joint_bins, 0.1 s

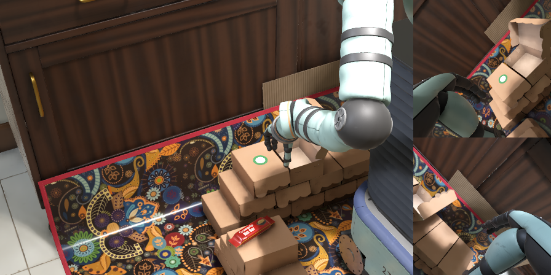R joints 36 22 -74 116 115 115 -136, 339 -10 414, 0 0 -100, 100 0 0, 81, tips 13 -10 103, 18 89 104, 3 90 105. L joints -23 26 -1 117 23 -29 17, 281 334 363, 0 0 -100, -100 4 0, 55, tips 13 -5 105, 18 -72 106, 4 -73 105. Torso joints 11. Camera -778 946 1397, 72 -29 -62, -41 -91 -5

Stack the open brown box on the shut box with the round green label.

127 129 128 129 128 128 129 255 128 128 128 128 128 128 128 128 128 139 120 123 117 122 128 125 108 128 124 128 128 131 128 128 131 128 128
